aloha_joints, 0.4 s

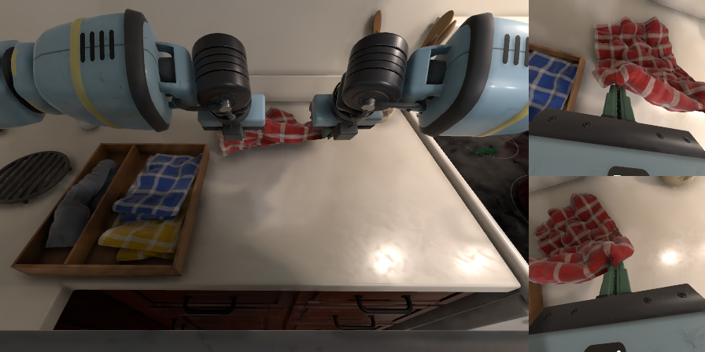R joints 121 36 -96 109 -113 78 -105, 560 -139 1064, 54 0 -84, 2 -100 1, 2. L joints 120 22 -95 102 -113 82 -97, 558 56 1064, 54 1 -84, 1 -100 0, 3. Torso joints 459. Base. Head 0 49. Camera 159 0 1373, 66 0 -75, 0 -100 0
[2.098, 0.388, -1.661, 1.783, -1.977, 1.430, -1.688, 0.03, 2.106, 0.629, -1.673, 1.905, -1.974, 1.368, -1.828, 0.02, 0.459, 0.000, 0.000, 0.000, 0.000, 0.849]

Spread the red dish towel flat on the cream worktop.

[2.170, 0.382, -1.664, 1.820, -2.141, 1.422, -1.638, 0.05, 2.182, 0.657, -1.679, 1.954, -2.132, 1.347, -1.759, 0.00, 0.459, 0.000, 0.000, 0.000, 0.001, 0.850]
